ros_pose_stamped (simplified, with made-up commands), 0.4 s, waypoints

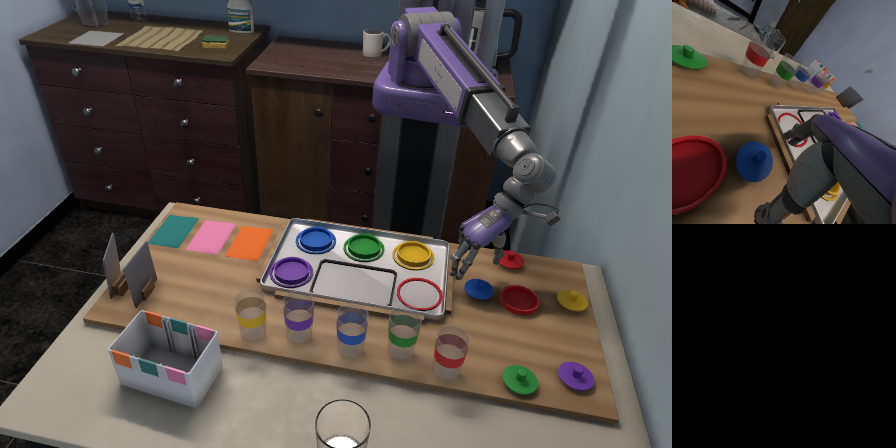R 639 244 903, 0 -1 -100, 68 -73 0, 93, tips 14 -7 122, 24 101 120, 6 102 123, -9 31 78, -18 32 70. Base. Camera 1564 181 1662, -77 -22 -60, -29 96 2
pose: {position: {x: 0.6388, y: 0.2438, z: 0.9031}, orientation: {x: 0.931, y: 0.366, z: -0.001, w: 0.003}}
gripper: {position: 0.0931}
thumb: {thumb_x: 0.0145, thumb_y: -0.0073, thumb_z: 0.1223}
index: {index_x: 0.0236, index_y: 0.1013, index_z: 0.1199}
middle: {middle_x: 0.0060, middle_y: 0.1022, middle_z: 0.1232}
ring: {ring_x: -0.0091, ring_y: 0.0314, ring_z: 0.0779}
little: {little_x: -0.0183, little_y: 0.0317, little_z: 0.0697}
base: {forward: 0.0000, left: 0.0000, turn_left: 0.000}

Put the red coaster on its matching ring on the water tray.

pose: {position: {x: 0.6674, y: 0.3350, z: 0.8986}, orientation: {x: 0.930, y: 0.367, z: 0.001, w: 0.001}}
gripper: {position: 0.0930}
thumb: {thumb_x: 0.0145, thumb_y: -0.0072, thumb_z: 0.1224}
index: {index_x: 0.0235, index_y: 0.1011, index_z: 0.1199}
middle: {middle_x: 0.0059, middle_y: 0.1021, middle_z: 0.1231}
ring: {ring_x: -0.0091, ring_y: 0.0307, ring_z: 0.0770}
little: {little_x: -0.0180, little_y: 0.0322, little_z: 0.0710}
base: {forward: -0.0001, left: -0.0001, turn_left: 0.000}
